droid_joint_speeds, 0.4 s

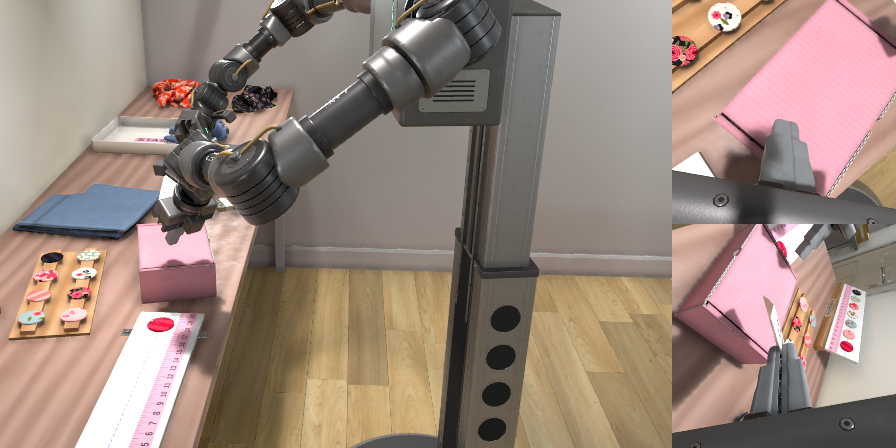R joints 61 60 -102 83 -8 37 -32, 527 -313 191, 27 84 -46, 27 40 88, 0. L joints 54 14 -82 86 -42 -35 77, 538 -40 130, 34 -46 -82, -81 -58 0, 0. Torso joints 915. Base. Camera 395 1449 809, -11 -91 -40, -99 12 2

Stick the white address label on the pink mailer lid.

[0.19, -0.79, -0.28, -0.71, -0.20, 0.61, -0.53, 1.00, 0.00, 0.00, 0.00, 0.01, 0.00, -0.01, 0.00, 1.00, 0.000, 0.000, 0.000, 0.000]
